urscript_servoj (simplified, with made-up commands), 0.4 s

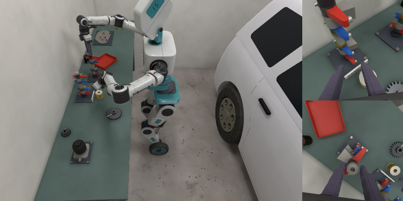R joints 103 20 -83 60 -85 105 -170, 571 -155 262, 0 0 -100, -52 85 0, 38. L joints 102 46 -115 119 -127 45 61, 529 109 114, 55 -32 -77, -50 -87 0, 43. Torso joints 347. Base. Camera 172 1151 1129, -6 -67 -74, -100 4 4
right: servoj([1.7941, 0.3522, -1.4564, 1.0456, -1.4840, 1.8376, -2.9724])
right: rq_move(179)
left: servoj([1.7757, 0.8097, -2.0140, 2.0724, -2.2141, 0.7868, 1.0572])
left: rq_move(169)
set_torso([0.347])
set_base([0.000, 0.000, 0.0000])

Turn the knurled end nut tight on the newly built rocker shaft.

right: rq_move(254)
set_base([0.000, 0.000, -0.0004])
